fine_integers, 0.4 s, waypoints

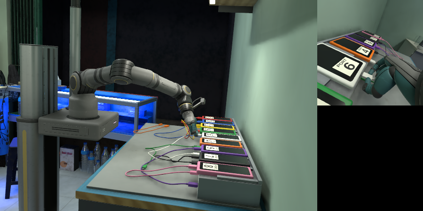R 590 -48 925, 43 -5 -90, -7 -100 2, 3, tips 14 27 90, 15 48 92, 5 37 54. Base. Camera 612 -1247 1250, -16 97 -17, 98 17 6
58964,-4782,92465,30306,-932,6857,274,1409,2740,9040,1533,4805,9194,527,3743,5395,0,0,0

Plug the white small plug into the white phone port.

59730,-4708,92497,30251,-2528,6948,0,1827,4901,7727,2030,2696,7584,527,3741,5286,3,-17,-1
